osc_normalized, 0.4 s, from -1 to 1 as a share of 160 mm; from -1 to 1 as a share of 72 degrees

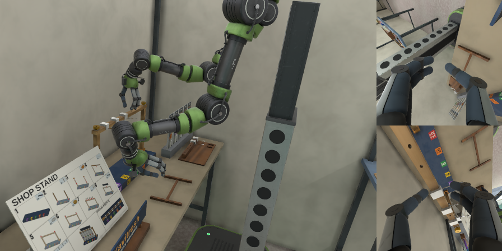R 580 141 363, -5 9 -99, -96 28 7, 43, tips 0 -30 145, 12 29 147, -12 30 147. L 279 405 216, -61 -51 -61, 74 -8 -66, 22, tips 0 20 145, 12 -19 147, -12 -19 146. Base. Camera -123 1290 794, 30 -88 -36, -93 -36 10

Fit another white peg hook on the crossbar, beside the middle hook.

[-0.123, -0.218, 0.002, 0.109, 0.017, -0.314, 0.32, 0.000, 0.000, 0.000, 0.000, 0.000, 0.000, 0.000, 0.000, 0.000, 0.000, 0.000, 0.000, 0.000, 0.000, 0.000, 0.65, 0.000, 0.000, 0.000, 0.000, 0.000, 0.000, 0.000, 0.000, 0.000, 0.000, 0.000, 0.000]
